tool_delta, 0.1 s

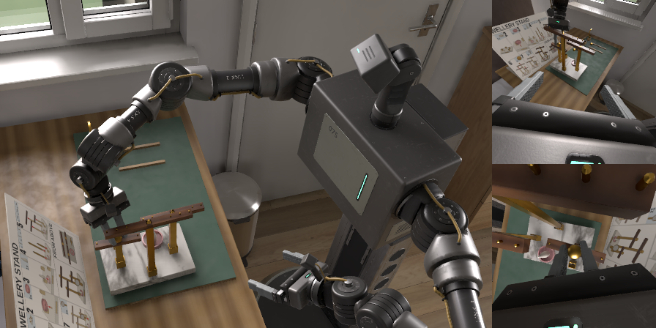R -215 1314 846, 30 91 -30, -71 0 -70, 25. L 161 1146 670, -69 46 56, 67 13 73, 110. Base. Camera 1503, 7 76 65, 100 -9 0

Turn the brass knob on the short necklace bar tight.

R499499501492501518490 L500500501500500500500 B500500500
